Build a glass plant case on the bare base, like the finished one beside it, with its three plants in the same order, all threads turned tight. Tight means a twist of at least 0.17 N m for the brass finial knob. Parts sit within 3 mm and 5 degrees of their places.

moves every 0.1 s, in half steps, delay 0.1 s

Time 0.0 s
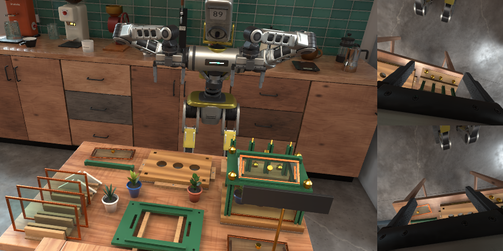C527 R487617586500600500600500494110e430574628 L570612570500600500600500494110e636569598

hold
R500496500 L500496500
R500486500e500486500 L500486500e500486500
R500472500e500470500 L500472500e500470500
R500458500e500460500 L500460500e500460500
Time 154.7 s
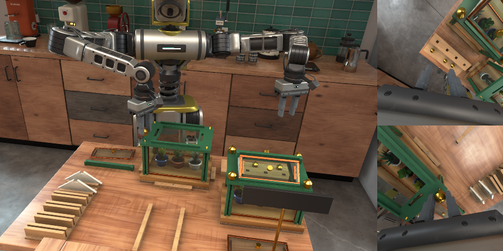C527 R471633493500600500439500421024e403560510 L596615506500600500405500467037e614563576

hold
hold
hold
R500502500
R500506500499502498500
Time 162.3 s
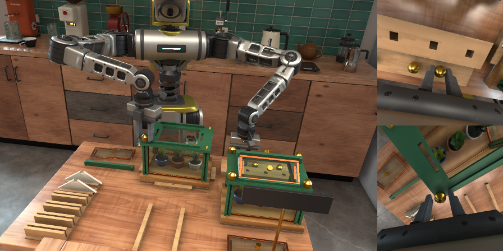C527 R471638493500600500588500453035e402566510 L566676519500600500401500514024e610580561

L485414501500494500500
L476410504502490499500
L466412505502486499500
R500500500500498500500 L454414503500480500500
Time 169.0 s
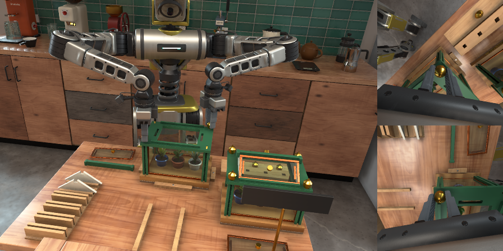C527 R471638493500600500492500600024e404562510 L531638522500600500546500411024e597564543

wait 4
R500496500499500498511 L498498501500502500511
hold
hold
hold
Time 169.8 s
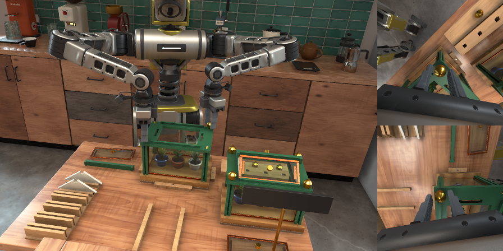C527 R471637493501600500492500600035e403562510 L530637522500600500545500411035e597564543

R500502500501480502500 L502502499500478500500
R500502500499436503500 L500500500500436500500e498494501
R501500502498402501500 L500500500500402500500
R499500503500390500500e498500501 L500500500500390500500
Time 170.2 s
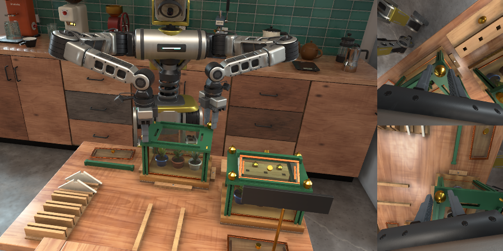C527 R471638493500600499453501588035e403563510 L530638522500600500577500437035e597564543

R500500500500390500500 L501500502500390500500
R501500497500390500500 L500500500500390500500
R499500498500390500500 L500500500500388500500
R498500501500388500500 L500500500500388500500e500500500
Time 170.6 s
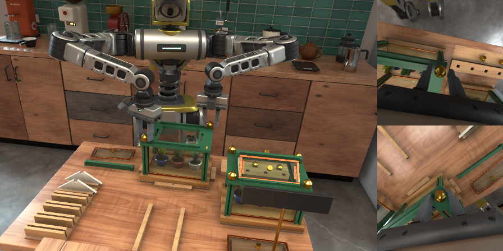C527 R471638493500600500403500526035e403564510 L530638522500600500599500514035e597564543

R501500502498388501500 L500500500500390500500
R500500500498390501500 L500500500500390500500
R500500500500390500500e498502501 L500500500500388500500e500498500
R500500500500390500500 L500500500500388500500
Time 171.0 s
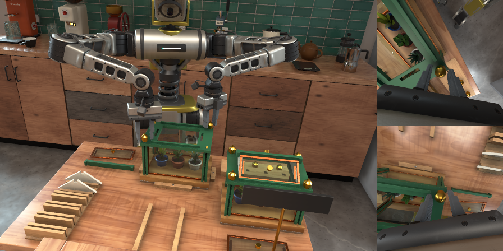C527 R471638493500600500416500446035e403565510 L530638522500600500557500582035e597564543

R500500500500388500500 L500500500500390500500
R500500500500388500500e500500500 L500500500500390500500e503500501
R499500498500390500500 L500500500500388500500
R500498500498390501500 L500500500500388500500
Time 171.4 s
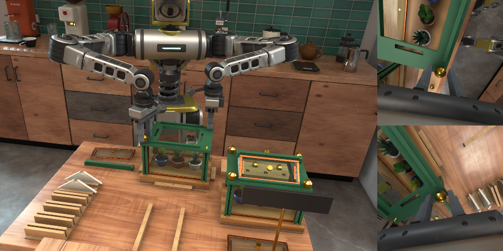C527 R471638493501600500473500404035e402565510 L530638522500600500488500599035e597565543

R500500500498390501500 L500500500500390500500e503500501
R500500500500388500500 L500500500500390500500
R500500500500388500500 L500500500500390500500e500498500
R500500500500390500500 L500500500500388500500
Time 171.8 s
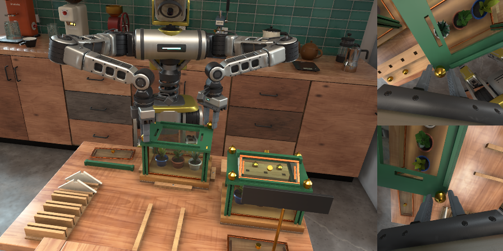C527 R471638493501600500561499421035e402566510 L530638522500600500413500550035e597565543

R500500500500390500500 L500500500500388500500
R500500500498388501500e502498499 L500500500500390500500e498498501
R500500500498388501500 L500500500500390500500
R500500500501390502500 L500500500500390500500
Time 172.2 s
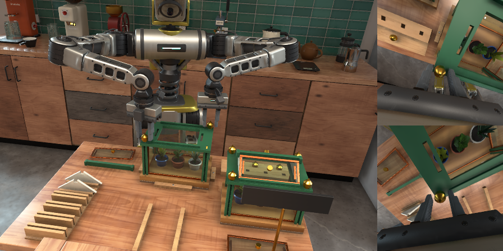C527 R471638493501600499600499491035e402567510 L530638522500600500405500470035e597565543

R500500500501390502500 L500500500500388500500e500496500
R500500500500388500500 L500500500500388500500
R500500500500388500500e498496501 L500500500500390500500
R500500500500390500500 L500500500500390500500
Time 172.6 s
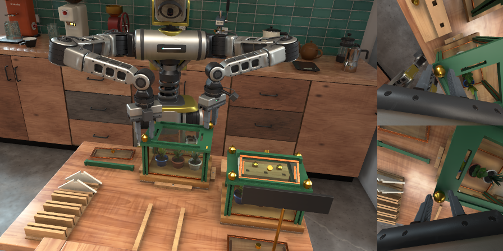C527 R471638493500600500580500560035e402567510 L530638522500600500449500414035e597565543

R500500500498410501500 L500500500500410500500
R500500500500454500500 L500500500500452500500
R500500500500486500500
hold
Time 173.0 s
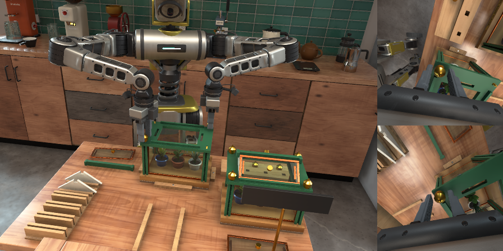C527 R471638493500600500540500592035e402567510 L530638522500600499498499400035e598565543

hold
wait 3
R500502500
hold
hold
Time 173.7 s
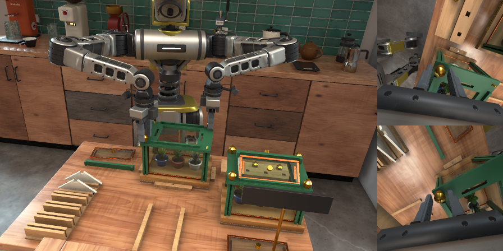C527 R471638493500600500540500592035e402568510 L530638522500600500498500400035e598565543

hold
R500500500500500500465 L500500500500500500465
hold
hold
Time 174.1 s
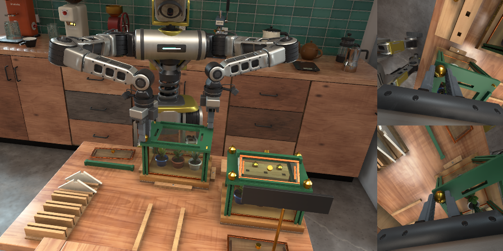C527 R471638493500600500540500592024e402568510 L530638522500600500498500400024e598565543

hold
R500500500500522500500 L500500500500520500500
R500500500500564500500 L500500500500564500500
R500500500500598500500 L500500500500598500500e500494500
R500500500500610500500 L500500500500608500500
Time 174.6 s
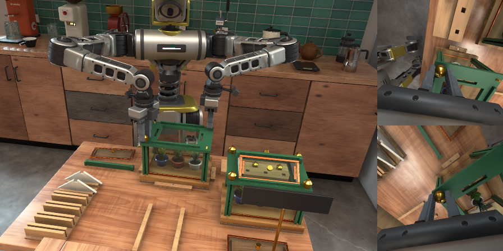C527 R471638493500600500574500567024e402568510 L530638522500600500458500409024e598565543

R499500498500610500500 L500500500500610500500
R499500498500610500500e498496501 L500500500500612500500
R500500500500612500500 L500500500499612498500
R500500500500612500500 L500500500499612498500e497492499
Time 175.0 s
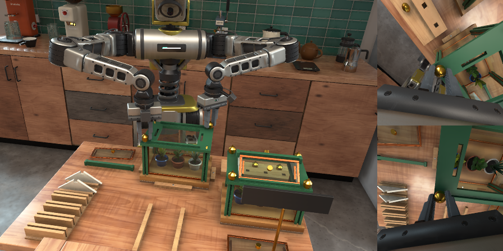C527 R471638493500600500600500502024e402567509 L530638522499600500408500460024e598565543

R500500500500610500500e503490501 L500500500500612500500
R500498500500610500500 L500500500500610500500
R500498500500612500500 L500500500500610500500
R500498500500612500500 L500500500499612498500e501498497
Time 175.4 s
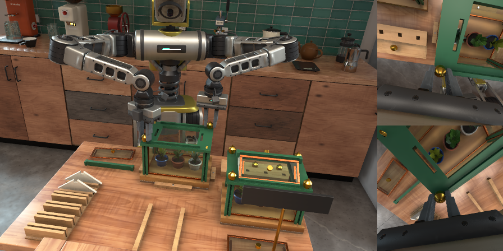C527 R471638493500600500569500428024e402566510 L530638522499600500408499540024e597565543

R500498500500610500500 L500500500499612498500
R500498500500610500500 L500500500500612500500
R500500500498612501500 L500500500500610500500e498496501
R500500500498612501500 L500500500498610501500
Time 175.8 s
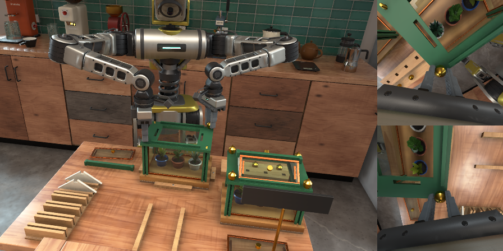C527 R471638493500600500494500400024e403566509 L531638522500600500468500595024e597564543

R497498499500612500500 L500500500498612501500
R499498498500610500500e498494501 L499500498500612500500
R499498498500610500500 L499500498500610500500
R500498500500612500500e504490499 L500498500498610501500e499494503
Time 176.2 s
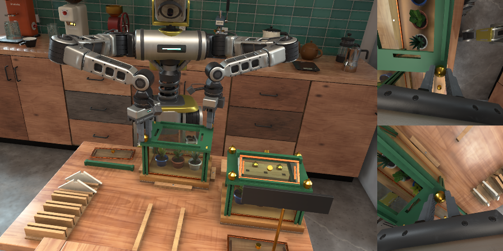C527 R471638493501600500422501437024e403565510 L531638522500600500548500588024e597565543

R500498500500612500500 L500498500498612501500
R500498500500610500500 L500498500500612500500
R500498500500610500500 L497498499500612500500
R500498500500612500500e504490499 L498498501500612500500e500496500
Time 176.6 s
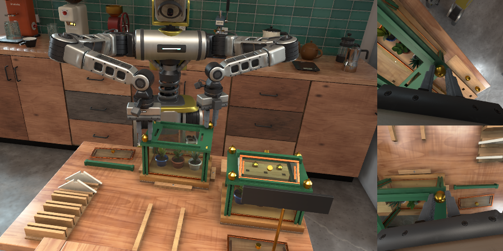C527 R471638493501600500401501514024e403564510 L531638522500600500597500524024e597565543

R500498500500612500500 L500498500500610500500
R500498500500612500500 L500498500500610500500
R500498500500610500500 L500498500500612500500e503498501
R500498500500610500500 L500498500500612500500
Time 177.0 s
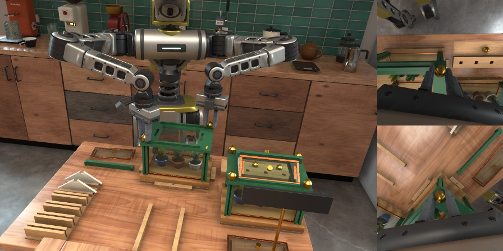C527 R471638493501600500453500588024e403563510 L530638522500600500577500437024e597564543

R500498500500590500500 L500498500500590500500
R500498500500548500500 L500498500500546500500
L500498500500514500500
hold
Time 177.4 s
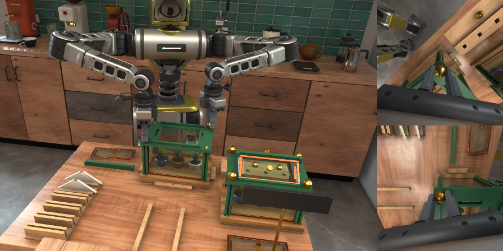C527 R471638493501600500493500600024e403563510 L530638522500600500545500411024e597565543

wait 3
R500496500
L501496502
hold
hold
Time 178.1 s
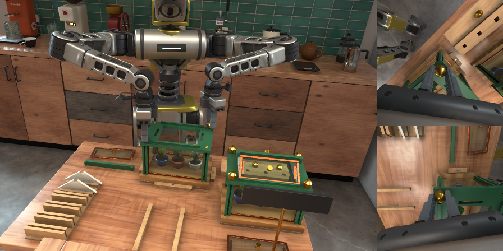C527 R471638493500600500492500600024e403563510 L531638522500600500545500411024e597565543

R500496500500500500512 L500498500500500500511
hold
R500498500
hold
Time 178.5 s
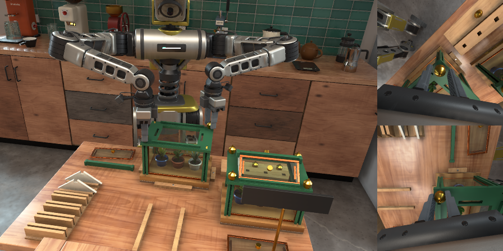C527 R471638493501600500492500600024e403563510 L531637522500600500545500411035e597564543

hold
hold
hold
hold
R498500501500496500500 L498500501500494500500
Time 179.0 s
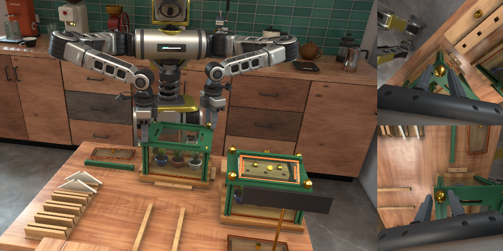C527 R471637493501600500492500600036e403563510 L531637522500600500545500411035e597564543

R498500501500458500500 L498500501500458500500e497494499
R500500500500416500500e500500500 L500498500500416500500
R500500500498394501500 L500498500500394500500
R500500500498390501500 L500500500500390500500
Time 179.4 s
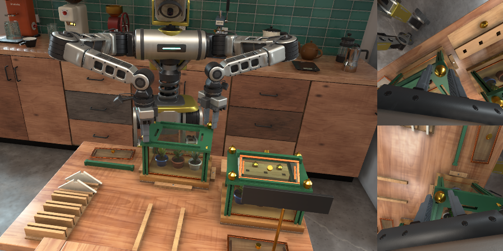C527 R471637493501600500453500588036e403563510 L530637522500600500577500437035e597564543

R500502500501390502500 L500500500500390500500
R500500500500390500500 L500500500500390500500e501494502
R501500502500388500500e498502501 L500500500500388500500
R500500500498388501500 L500500500500388500500
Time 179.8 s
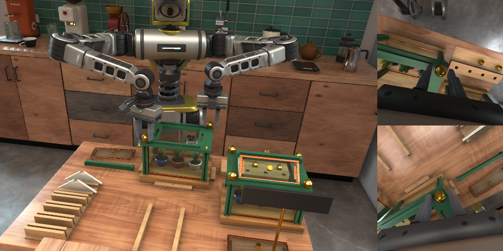C527 R471638493501600500403501525036e403564510 L531638522500600500599500514035e597563543

R500500500498390501500 L500500500500390500500
R500500500500390500500e498502501 L500500500500390500500
R500500500500388500500 L500500500498388501500
R500500500500388500500 L500500500498388501500
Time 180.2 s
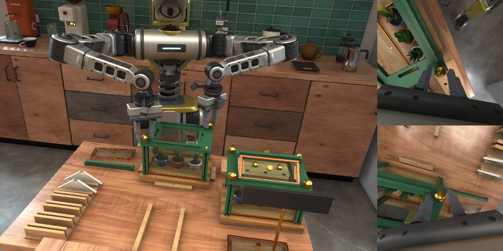C527 R471638493500600500416500446036e403565510 L530637522500600500557500582035e597564543

R500500500500390500500 L500500500500390500500e500496500
R499500498500390500500 L500500500500390500500
R500500500500390500500e502498499 L500500500500388500500
R500500500498390501500 L500500500501388502500
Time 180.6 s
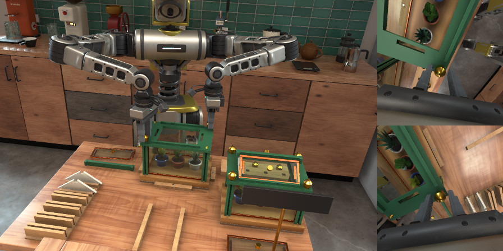C527 R471638493501600500483500401036e402566510 L530637523500600500478500598035e597564543

R500500500498388501500 L500500500500390500500
R500500500500388500500 L500500500500390500500e500498500
R500500500500390500500 L500500500500388500500
R500500500500390500500 L500500500500388500500
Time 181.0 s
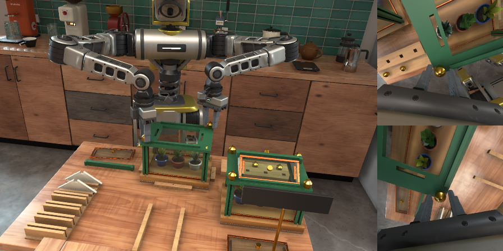C527 R471638493501600500569499427036e402567510 L530637523500600500409500540035e597564543

R500500500500388500500e500500500 L500500500500390500500
R500500500498388501500 L500500500500390500500
R500500500498390501500 L500500500500388500500e500498500
R500500500501390502500 L500500500500388500500
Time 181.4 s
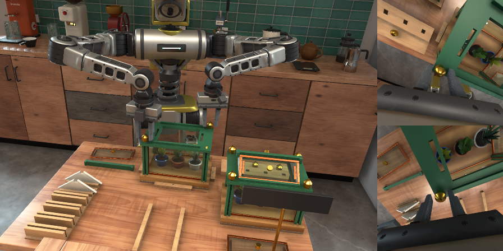C527 R471638493501600499600499491036e402567510 L530637522500600500405500470035e597565543

R500500500501388502500 L500500500500390500500e500498500
R500500500500388500500 L500500500500390500500
R500500500500390500500e498498501 L500500500500388500500e500498500
R500500500500394500500 L500500500500394500500
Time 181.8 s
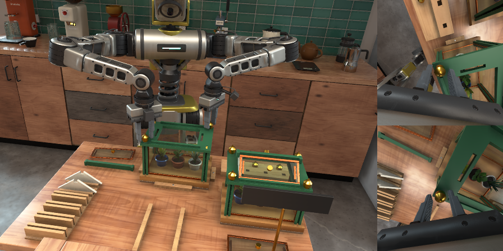C527 R471638493500600500574500567036e402568510 L530637522500600500458500409035e597565543

R500500500500430500500 L500500500500430500500
R500500500500474500500
hold
hold
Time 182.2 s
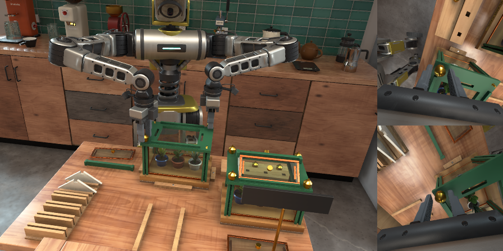C527 R471638493500600500540500591036e402568510 L530637522500600500498500400035e597565543

hold
hold
R500502500
L500502500
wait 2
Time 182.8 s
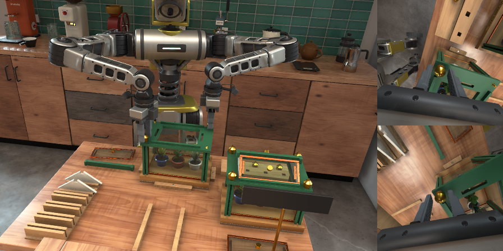C527 R471638493500600500541500591036e402568509 L530638522500600500498500400035e597565543

hold
R500500500500500500465 L500500500500500500465
hold
hold
hold
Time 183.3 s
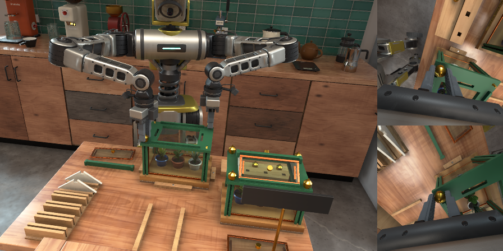C527 R471638493500600500541500591024e402568509 L530638522500600500498500400024e597565543

R500500500500520500500 L500500500500520500500
R500500500500564500500 L500500500500562500500
R500500500500596500500 L500500500500596500500e500494500
R500500500500608500500 L500500500500610500500
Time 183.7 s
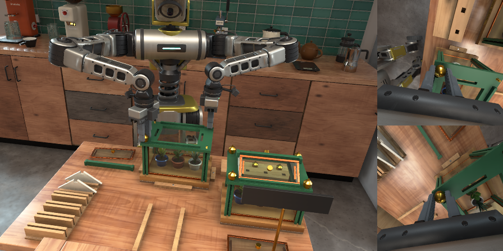C527 R471638493500600500567500575024e402568509 L530638522500600500468500405024e597565543

R500500500500612500500e498494501 L500500500500612500500
R500500500500612500500 L500500500500612500500
R500500500500610500500 L500500500500610500500
R500500500500610500500e500494500 L500500500500610500500e498496501
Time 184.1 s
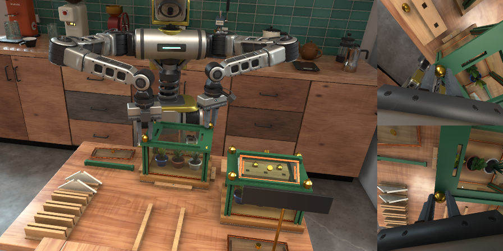C527 R471638493500600500600500502024e402567509 L530638522500600500408500460024e597565543

R499500498500612500500 L500500500500612500500
R499500498500612500500 L500500500500612500500
R500500500500612500500 L500500500500612500500
R498500501500610500500e500494500 L499498498500610500500e500494500
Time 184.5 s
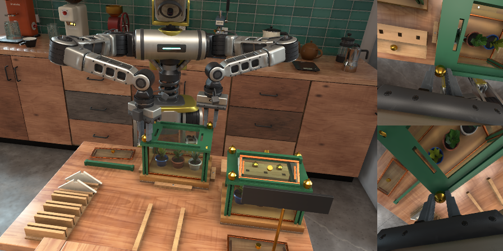C527 R471638493500600500561500421024e402567509 L530638523500600500413500550024e597565543

R498500501500610500500 L499498498498610501500
R500500500500612500500 L500498500498612501500
R500500500500612500500 L500498500500612500500
R500500500500610500500e502492499 L500498500500612500500e496494499
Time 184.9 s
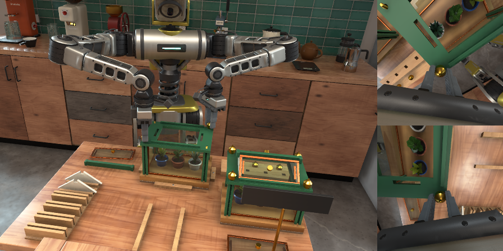C527 R471638493500600500493500400024e402566509 L530638522500600500468500595024e597565543

R500500500500610500500 L500498500500610500500
R500500500500612500500 L500498500498610501500
R500500500500612500500 L500498500498612501500
R500498500500610500500 L499498498500612500500e497494499
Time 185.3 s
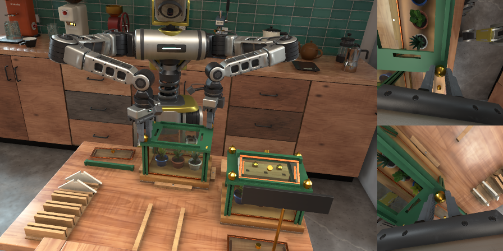C527 R471638493500600500422500437024e403565510 L531638523500600500548500588024e598565543

R500498500500610500500 L499498498500612500500
R500498500500612500500e504488501 L500498500498612501500
R500498500500612500500 L500498500498610501500
R500498500500610500500 L500498500500610500500e497494499
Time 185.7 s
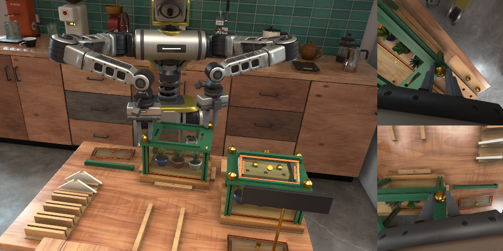C527 R471638493500600500401500515024e403564510 L531638522500600500597500524024e597564543

R500498500500610500500 L498498501500612500500
R500498500500612500500 L498498501500612500500
R500498500500612500500 L500498500500610500500
R500498500500612500500 L500498500500610500500e500494500
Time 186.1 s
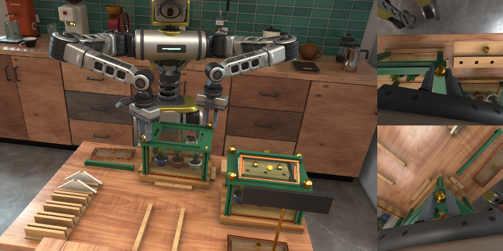C527 R471638493500600500444500583024e403564510 L530638522500600500583500445024e597564543

R500498500500590500500 L500498500498590501500
R500498500500546500500 L500498500498548501500
hold
R500498500500502500500
